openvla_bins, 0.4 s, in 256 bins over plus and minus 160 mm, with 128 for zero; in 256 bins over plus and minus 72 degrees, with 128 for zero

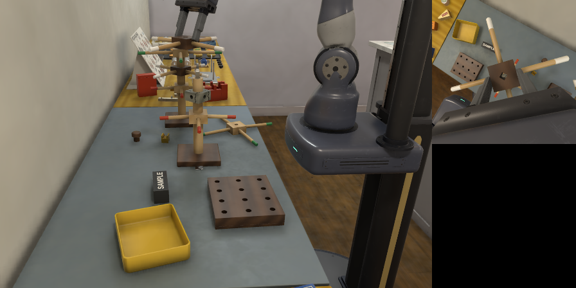R -79 -299 1047, -28 96 7, -78 -27 57, 53. Base. Camera 1323, 1 -91 -40

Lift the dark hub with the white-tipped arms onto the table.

61 150 127 128 122 125 101 128 128 128
